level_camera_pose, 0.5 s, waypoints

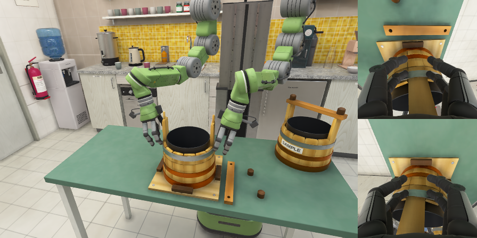R -97 422 706, 25 95 -20, 27 13 96, 40, tips 19 -28 146, 18 28 147, -18 28 146, -18 -28 147. L 144 423 641, -29 96 -5, -26 -13 -96, 40, tips 18 28 147, 18 -28 147, -18 -28 147, -18 28 147. Base. Camera 1370, -2 43 90, 100 4 0
R476606426525595480527513596040t500500500i500500500m500500500r500500500 L536606410471596495474487404040t500500500i500500500m500500500r500500500 B500500500

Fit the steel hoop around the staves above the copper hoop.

R478611426527594481526512596040t500501500r500503500 L534610411470595495474487404040m500507498r500496500
